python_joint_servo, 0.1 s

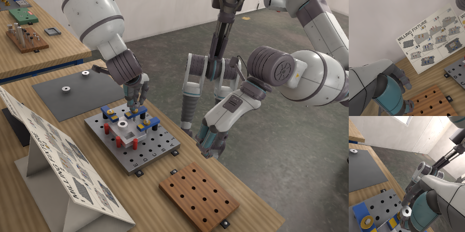R joints -53 124 27 117 127 -68 -130, 379 -336 116, -2 1 -100, -95 32 2, 24, tips 21 33 153, 34 77 155, 9 78 155. L joints 69 25 -61 103 53 -75 22, 666 -86 227, 0 0 -100, -71 71 0, 28, tips 22 -34 153, 34 -82 155, 9 -82 154. Torso joints 562. Camera 1188 -231 755, -76 4 -64, -4 99 12
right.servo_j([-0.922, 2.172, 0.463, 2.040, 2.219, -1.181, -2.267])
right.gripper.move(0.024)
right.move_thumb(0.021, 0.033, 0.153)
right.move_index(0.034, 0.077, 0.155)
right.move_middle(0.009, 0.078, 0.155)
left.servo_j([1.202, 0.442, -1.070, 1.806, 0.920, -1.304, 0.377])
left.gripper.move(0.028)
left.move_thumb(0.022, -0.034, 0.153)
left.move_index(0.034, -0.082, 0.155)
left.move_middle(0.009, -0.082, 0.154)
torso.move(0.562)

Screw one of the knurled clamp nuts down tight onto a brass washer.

right.servo_j([-0.918, 2.169, 0.459, 2.039, 2.215, -1.179, -2.262])
right.gripper.move(0.010)
right.move_thumb(0.024, 0.048, 0.149)
right.move_index(0.032, 0.068, 0.152)
right.move_middle(0.009, 0.073, 0.152)
left.servo_j([1.202, 0.442, -1.070, 1.806, 0.919, -1.304, 0.378])
